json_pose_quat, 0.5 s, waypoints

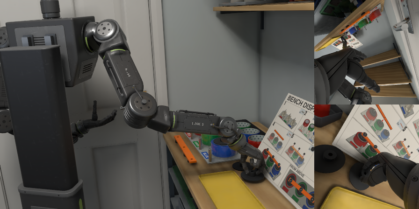R 77 -697 30, 0 0 -100, 26 -97 0, 18, tips 13 24 104, 20 54 105, 6 55 105, -8 33 48, -18 34 43. L 251 -72 204, 28 -39 88, -1 91 41, 81, tips 13 10 103, 18 -89 104, 3 -90 105, -11 -90 102, -24 -88 86. Base. Camera -1088 -735 607, 92 29 -27, 28 -96 -7
{"right": {"position": [0.077, -0.697, 0.030], "rotation": [0.000, -0.992, -0.130, 0.001], "gripper": 0.018, "thumb": [0.013, 0.024, 0.104], "index": [0.020, 0.054, 0.105], "middle": [0.006, 0.055, 0.105], "ring": [-0.008, 0.033, 0.048], "little": [-0.018, 0.034, 0.043]}, "left": {"position": [0.251, -0.072, 0.204], "rotation": [0.968, 0.208, 0.137, 0.035], "gripper": 0.081, "thumb": [0.013, 0.010, 0.103], "index": [0.018, -0.089, 0.104], "middle": [0.003, -0.090, 0.105], "ring": [-0.011, -0.090, 0.102], "little": [-0.024, -0.088, 0.086]}, "base": [0.000, 0.000, 0.000]}

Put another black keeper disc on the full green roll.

{"right": {"position": [0.126, -0.679, 0.123], "rotation": [0.002, -0.983, -0.182, 0.004], "gripper": 0.003, "thumb": [0.015, 0.043, 0.097], "index": [0.019, 0.045, 0.103], "middle": [0.005, 0.045, 0.101], "ring": [-0.009, 0.035, 0.047], "little": [-0.018, 0.035, 0.042]}, "left": {"position": [0.250, -0.072, 0.204]}}
